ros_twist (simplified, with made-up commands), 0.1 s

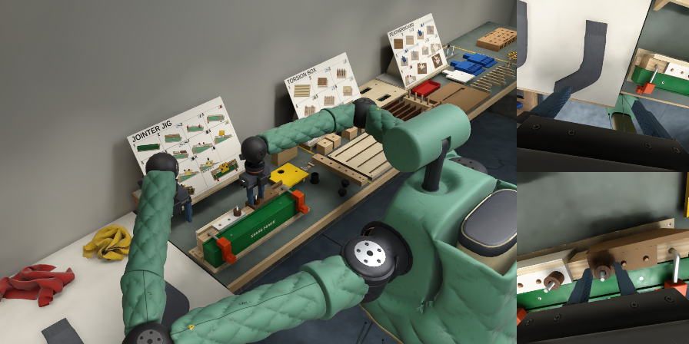R 671 50 116, 0 -1 -100, -1 -100 1, 39. L 599 450 273, 0 0 -100, 0 -100 0, 110. Base. Camera -410 1044 1264, 60 -56 -58, -70 -72 -3

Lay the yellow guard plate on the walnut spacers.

right_twist: {linear: {x: 0.002, y: -0.002, z: 0.107}, angular: {x: 0.00, y: 0.00, z: 0.00}}
right_gripper: {position: 0.039}
left_twist: {linear: {x: 0.000, y: 0.000, z: 0.000}, angular: {x: 0.00, y: 0.00, z: 0.00}}
left_gripper: {position: 0.110}
cmd_vel: {linear: {x: 0.000, y: 0.000}, angular: {z: 0.00}}
